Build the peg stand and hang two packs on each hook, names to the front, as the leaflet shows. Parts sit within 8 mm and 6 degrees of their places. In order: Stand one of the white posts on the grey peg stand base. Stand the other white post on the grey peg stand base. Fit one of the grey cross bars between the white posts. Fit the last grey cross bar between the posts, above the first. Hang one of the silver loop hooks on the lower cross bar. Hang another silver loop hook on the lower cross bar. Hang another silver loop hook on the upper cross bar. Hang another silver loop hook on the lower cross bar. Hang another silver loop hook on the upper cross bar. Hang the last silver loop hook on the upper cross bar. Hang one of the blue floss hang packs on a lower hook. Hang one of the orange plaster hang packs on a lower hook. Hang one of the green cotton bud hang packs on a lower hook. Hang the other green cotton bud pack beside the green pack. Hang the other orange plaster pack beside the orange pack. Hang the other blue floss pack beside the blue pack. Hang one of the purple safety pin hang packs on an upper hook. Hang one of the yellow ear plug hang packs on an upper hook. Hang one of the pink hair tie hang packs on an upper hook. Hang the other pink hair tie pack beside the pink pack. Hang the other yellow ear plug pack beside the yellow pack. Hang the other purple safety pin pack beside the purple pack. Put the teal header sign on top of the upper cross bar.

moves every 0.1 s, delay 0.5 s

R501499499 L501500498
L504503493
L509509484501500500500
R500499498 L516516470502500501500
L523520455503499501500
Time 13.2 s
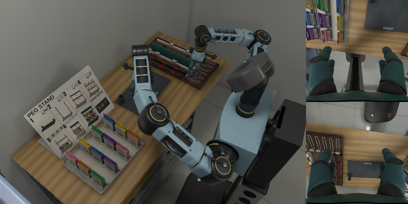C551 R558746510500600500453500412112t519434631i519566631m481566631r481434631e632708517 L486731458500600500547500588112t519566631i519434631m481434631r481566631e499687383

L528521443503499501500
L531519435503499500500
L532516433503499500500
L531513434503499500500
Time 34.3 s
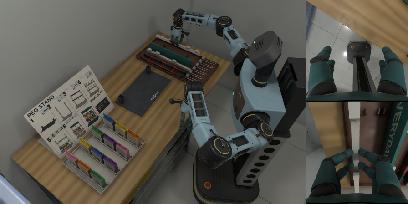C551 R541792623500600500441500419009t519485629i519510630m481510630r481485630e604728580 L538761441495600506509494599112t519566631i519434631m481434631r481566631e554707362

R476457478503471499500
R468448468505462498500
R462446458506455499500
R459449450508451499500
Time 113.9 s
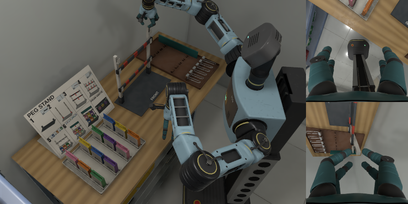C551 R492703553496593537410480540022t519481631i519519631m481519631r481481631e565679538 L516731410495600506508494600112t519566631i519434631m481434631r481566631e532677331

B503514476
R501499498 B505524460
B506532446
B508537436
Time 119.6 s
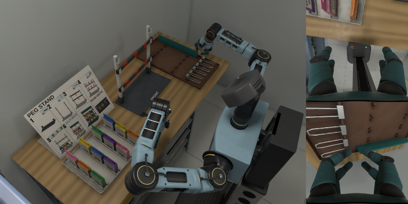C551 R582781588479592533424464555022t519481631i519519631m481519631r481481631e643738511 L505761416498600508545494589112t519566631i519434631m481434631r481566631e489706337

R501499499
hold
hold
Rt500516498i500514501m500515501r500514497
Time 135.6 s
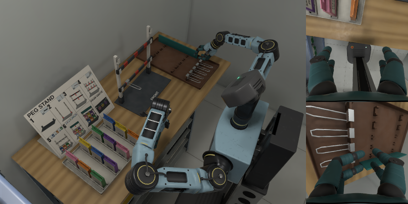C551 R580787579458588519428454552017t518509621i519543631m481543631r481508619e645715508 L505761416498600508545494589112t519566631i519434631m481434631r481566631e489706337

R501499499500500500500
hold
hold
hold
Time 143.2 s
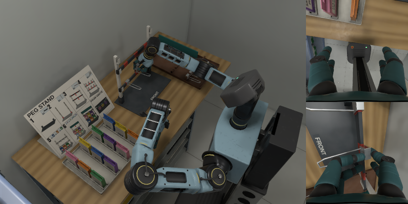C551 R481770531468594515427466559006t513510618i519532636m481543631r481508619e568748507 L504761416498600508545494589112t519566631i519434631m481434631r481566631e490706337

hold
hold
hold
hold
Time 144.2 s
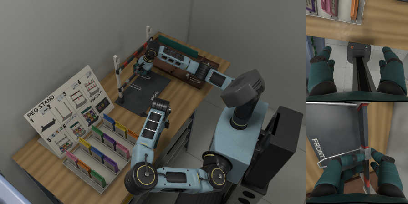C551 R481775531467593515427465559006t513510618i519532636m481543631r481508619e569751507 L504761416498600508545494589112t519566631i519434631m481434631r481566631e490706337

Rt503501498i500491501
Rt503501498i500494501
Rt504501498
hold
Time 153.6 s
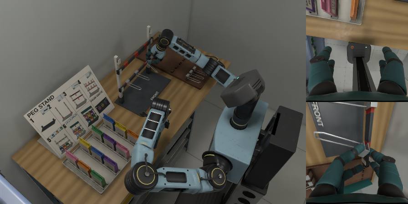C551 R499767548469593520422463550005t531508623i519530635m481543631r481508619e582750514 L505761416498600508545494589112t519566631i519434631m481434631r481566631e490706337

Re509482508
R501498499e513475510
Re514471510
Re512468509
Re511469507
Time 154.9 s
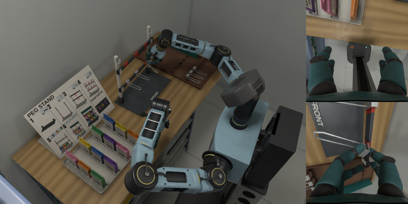C551 R499767548469593521422463550005t531508623i519530635m481543631r481508619e590730519 L505761416498600507545494589112t519566631i519434631m481434631r481566631e490706337

hold
hold
hold
hold
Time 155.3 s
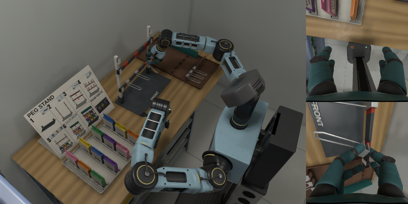C551 R499767548469593520422463550005t531508623i519530635m481543631r481508619e591721519 L505761416498600508545494589112t519566631i519434631m481434631r481566631e490706337

R503491489500499500500
R505482478501497500500
R509469463502495499500
R512459453503493498500
R514451447505491496500
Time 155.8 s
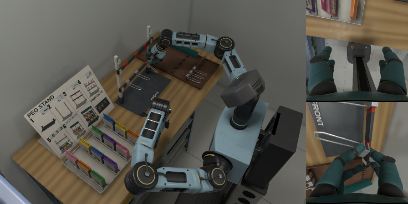C551 R500767548469593520422463550005t531508623i519530635m481543631r481508619e592719518 L505761416498600508545494589112t519566631i519434631m481434631r481566631e490706337

R514448446508489493500e502475493
R512446447511487490500
R508447449512486488500
R503454457512486488500
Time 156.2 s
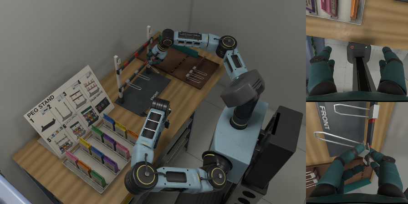C551 R501761541468593520420462547005t531508623i519530635m481543631r481508619e594717518 L505761416498600508545494589112t519566631i519434631m481434631r481566631e490706337

R499464467510488489500
R498477480507492492500
hold
hold
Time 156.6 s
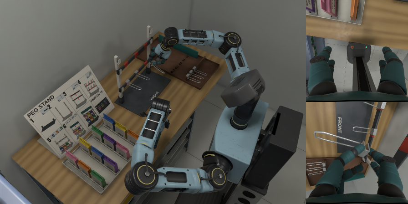C551 R506742522473592527411465530005t531508623i519530635m481543631r481508619e595708516 L505761416498600508545494589112t519566631i519434631m481434631r481566631e490706337

hold
hold
hold
B504501497
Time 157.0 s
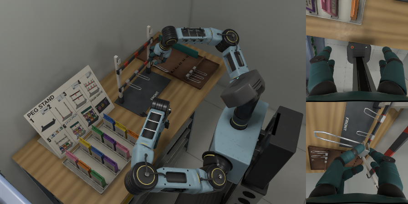C551 R506733514479592533405472517005t531508623i519530635m481543631r481508619e590702512 L504761416498600508545494589112t519566631i519434631m481434631r481566631e490706337

B514502486
B526504473
B536505464
B538505463
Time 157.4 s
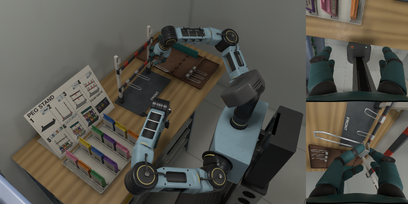C551 R506733514479592533405473517005t531508623i519530635m481543631r481508619e589702512 L505761416498600508545494589112t519566631i519434631m481434631r481566631e490706337

B533504468
B521503480
hold
hold
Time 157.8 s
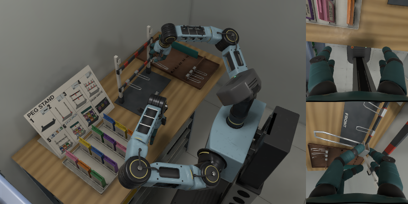C551 R505733522481592534407472523005t531508623i519530635m481543631r481508619e588702515 L498761425498600508551494586112t519566631i519434631m481434631r481566631e477706348

hold
hold
hold
hold
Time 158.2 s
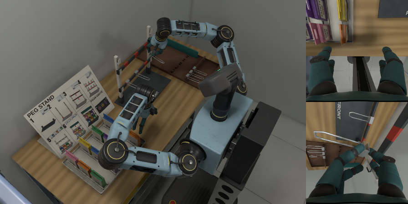C551 R503734532484592535408473529005t531508623i519530635m481543631r481508619e587702519 L490761436499600508556494582112t519566631i519434631m481434631r481566631e466706358

hold
hold
hold
hold
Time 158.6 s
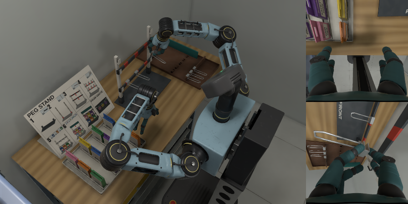C551 R505733531484592535408473529005t531508623i519530635m481543631r481508619e587702519 L491761435499600508556494582112t519566631i519434631m481434631r481566631e466706358

hold
R493491494504496495500
R483483489507491489500
R466478489510487483500
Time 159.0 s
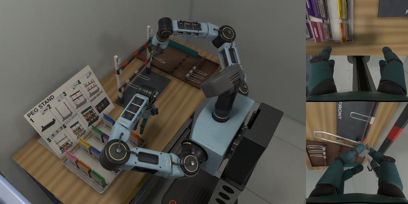C551 R505733531484592535408473529005t531508623i519530635m481543631r481508619e587702519 L491761435499600508556494582112t519566631i519434631m481434631r481566631e466706358

R452479493512485480500
R451486499510487482500
R459492502508490487500
R475496503505494493500
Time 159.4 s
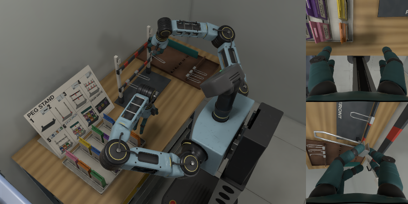C551 R503732531485592537407475527005t531508623i519530635m481543631r481508619e586701518 L491761435499600508556494582112t519566631i519434631m481434631r481566631e466706358

hold
R498499501
hold
hold
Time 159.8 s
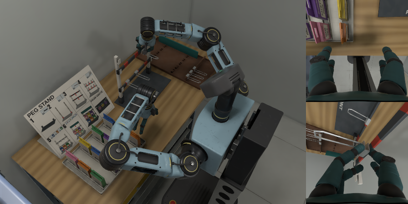C551 R487726529499589546401495509005t531508623i519530635m481543631r481508619e562697505 L490761435499600508556494582112t519566631i519434631m481434631r481566631e466706359

hold
hold
hold
hold
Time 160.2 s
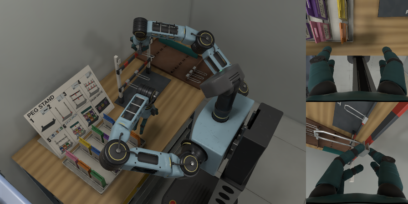C551 R485725530500588548400497506005t531508623i519530635m481543631r481508619e558697502 L491761435499600508556494582112t519566631i519434631m481434631r481566631e466706358

R502500500
hold
hold
R502499499
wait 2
R496501502
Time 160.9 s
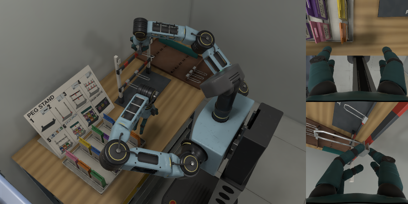C551 R485725530500588548400497506005t531508623i519530635m481543631r481508619e559697503 L491761435499600508556494582112t519566631i519434631m481434631r481566631e466706358

R491503506501499499500
R486504509
R486504509501498499500
R490502506
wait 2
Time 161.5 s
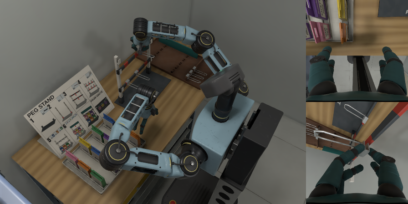C551 R484725531500588548400497506005t531508623i519530635m481543631r481508619e557698502 L491761435499600508556494582112t519566631i519434631m481434631r481566631e466706358

hold
hold
hold
R501504500501500499500
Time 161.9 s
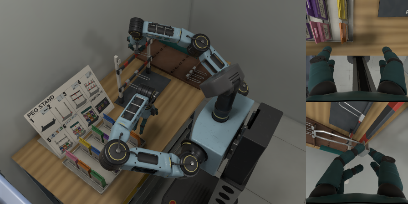C551 R479727534501587549400498504005t531508623i519530635m481543631r481508619e553700499 L491761435499600508556494582112t519566631i519434631m481434631r481566631e466706358

R501508500502500499500
R501512499
R502514499e501502504
R502516499
R502515499
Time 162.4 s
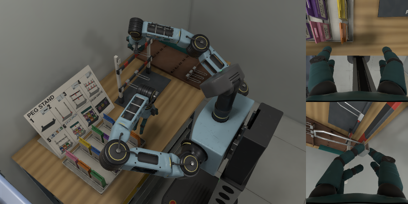C551 R479727534501587549400498504005t531508623i519530635m481543631r481508619e553700499 L491761435499600508556494582112t519566631i519434631m481434631r481566631e466706358

R502511499
hold
hold
hold
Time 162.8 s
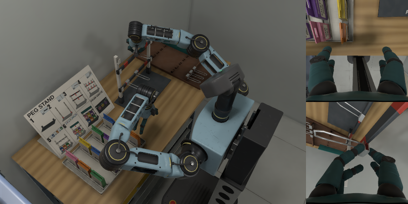C551 R479732534501586551400499504005t531508623i519530635m481543631r481508619e554701500 L491761435499600508556494582112t519566631i519434631m481434631r481566631e466706358

Rt500500499i500509500
R501500500t500499500i500520499
Rt500500501i500521499
Rt500500501i500516498
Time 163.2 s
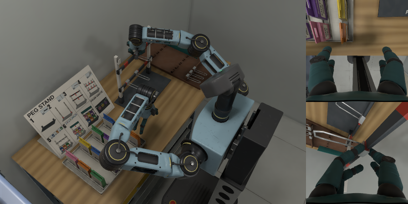C551 R479734534501586551400499504005t531508623i519530635m481543631r481508619e554701501 L491761435499600508556494582112t519566631i519434631m481434631r481566631e466706358

Ri500502498
hold
Rt500500499i500495499
Ri500495498
Ri500496499
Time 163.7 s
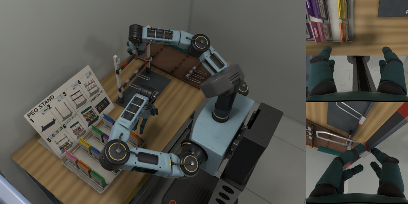C551 R479735534501586550400499504023t531508624i519547634m481543631r481508619e554701501 L491761435499600508556494582112t519566631i519434631m481434631r481566631e466706358

hold
hold
R503493499
R504485498
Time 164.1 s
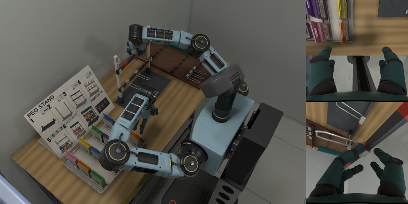C551 R479735534501586550400499504019t531508623i519544632m481543631r481508619e554701501 L491761435499600508556494582112t519566631i519434631m481434631r481566631e466706358

R507477496
R509472494
R512473492
R513477492
R510485494i500500499
R506492496
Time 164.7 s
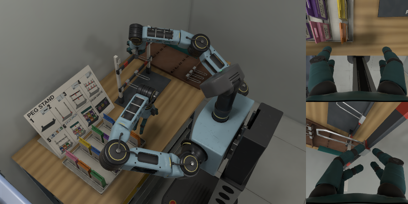C551 R480732534501586550400499504019t531508623i519543632m481543631r481508619e554700501 L491761435499600508556494582112t519566631i519434631m481434631r481566631e466706358

R503497498500501499500
hold
hold
hold
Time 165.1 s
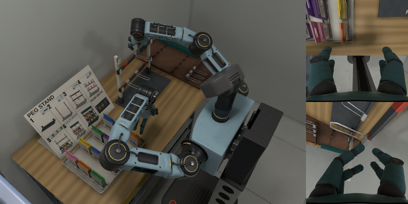C551 R483724532501586551400499504018t531508623i519543632m481543631r481508619e556697500 L491761435499600508556494582112t519566631i519434631m481434631r481566631e466706358

R515500505499503503500t491477508i500486500m500486500r500463513
R529501511498506505500t489461508i500490500m500490500r500459512e530496522
R549506519496510508500t490468506e551498535
R562514524494513510500t495478501m500498500e565505540
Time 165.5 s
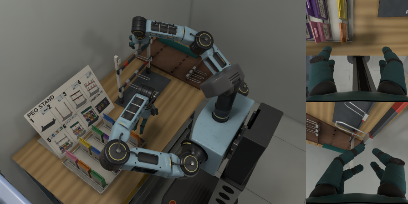C551 R484722531502586551400500505018t531508623i519543631m481543631r481508619e557697500 L491761435499600508556494582112t519566631i519434631m481434631r481566631e466706358

R570523528492514512500e574515541
R571531529491514512500t499495500
R569538528491514512500
R567542526491513512500
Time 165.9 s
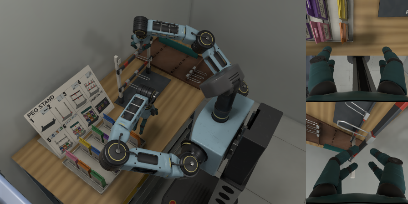C551 R487723532501587550400497507029t524489630i519535631m481535631r481485629e561696503 L490761435499600508556494582112t519566631i519434631m481434631r481566631e466706358

R565546525491512511500
R564548525491510510500
R562551524491509510500
R561552523492508510500
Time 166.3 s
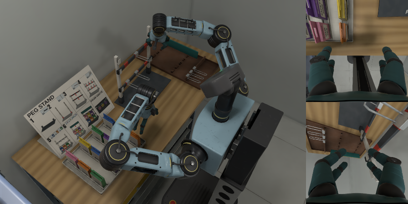C551 R508729541496590544403485522049t519468631i519533631m481533631r481467631e584699516 L491761435499600508556494582112t519566631i519434631m481434631r481566631e466706358

R559553522492508509500
R558554521492507508500
R557555520493506508500
R556556519494505508500e544538470
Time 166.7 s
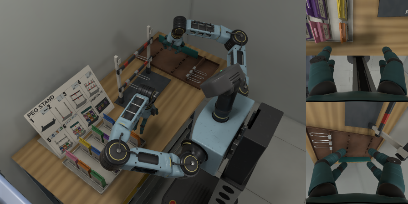C551 R529744550489593536410475536049t519467631i519533631m481533631r481467631e608713523 L491761435499600508556494582112t519566631i519434631m481434631r481566631e466706358

R555557517494504507500e538535469
R552555516495503506500e531531470
R543548512496502505500
R533536509497502504500
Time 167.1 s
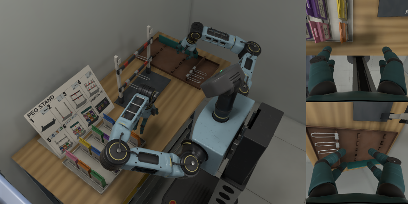C551 R551764559481594528418469548049t519467631i519533631m481533631r481467631e633732517 L491761435499600508556494582112t519566631i519434631m481434631r481566631e466706358

R520521505
R510510502
hold
hold
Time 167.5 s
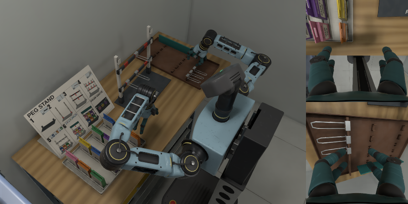C551 R567780564475594523422466553049t519467631i519533631m481533631r481467631e643741509 L491761435499600508556494582112t519566631i519434631m481434631r481566631e466706358

hold
hold
hold
R500498498
